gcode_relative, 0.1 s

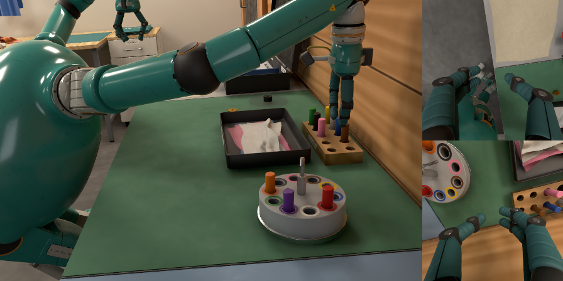R 453 -662 151, 1 1 -100, 70 71 2, 22, tips 0 -20 145, 12 19 146, -12 19 147. L 426 245 232, 1 0 -100, 71 -71 0, 42, tips 0 30 146, 12 -29 147, -12 -29 146. Base. Camera -164 -1115 433, 51 76 -40, 81 -58 -7

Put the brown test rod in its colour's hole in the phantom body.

T1 G91 G1 X13.2 Y8.3 Z-1.8 A0.2 B0.0 C1.8 S22.1
T2 G91 G1 X0.0 Y0.0 Z0.0 A0.0 B0.0 C0.0 S42.0
